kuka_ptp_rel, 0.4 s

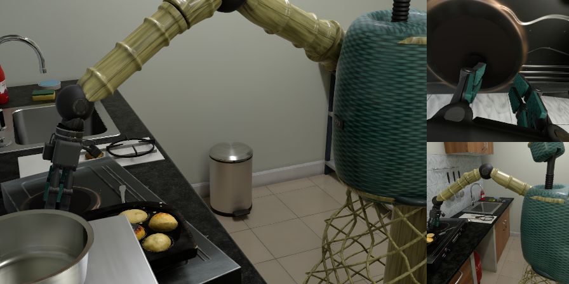R joints 124 -16 14 64 2 -39 11, 965 137 140, 29 20 -94, -15 98 16, 58. Torso joints 603. Base. Camera 825 1290 740, -19 -90 -39, -98 21 -1

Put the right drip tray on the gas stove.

PTP_REL {A1 0.89, A2 0.06, A3 0.14, A4 0.03, A5 0.13, A6 -0.78, A7 0.04}
